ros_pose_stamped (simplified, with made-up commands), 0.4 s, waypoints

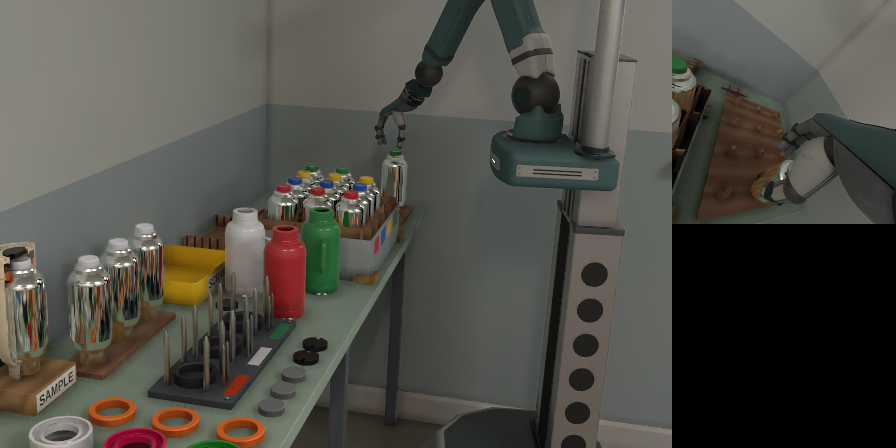R 408 -309 238, 1 -1 -100, 72 -69 1, 52, tips 15 13 124, 24 80 126, 6 80 125. Base. Camera 360 2149 689, 8 -96 -27, -100 -9 4
pose: {position: {x: 0.4078, y: -0.3089, z: 0.2382}, orientation: {x: 0.919, y: 0.393, z: 0.003, w: 0.004}}
gripper: {position: 0.0523}
thumb: {thumb_x: 0.0151, thumb_y: 0.0128, thumb_z: 0.1244}
index: {index_x: 0.0236, index_y: 0.0801, index_z: 0.1255}
middle: {middle_x: 0.0062, middle_y: 0.0801, middle_z: 0.1253}
base: {forward: 0.0000, left: 0.0000, turn_left: 0.000}

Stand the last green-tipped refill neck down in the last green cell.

pose: {position: {x: 0.3908, y: -0.3879, z: 0.2242}, orientation: {x: 0.943, y: 0.333, z: 0.001, w: 0.008}}
gripper: {position: 0.0524}
thumb: {thumb_x: 0.0152, thumb_y: 0.0123, thumb_z: 0.1244}
index: {index_x: 0.0235, index_y: 0.0800, index_z: 0.1255}
middle: {middle_x: 0.0061, middle_y: 0.0798, middle_z: 0.1252}
base: {forward: 0.0001, left: 0.0000, turn_left: 0.000}
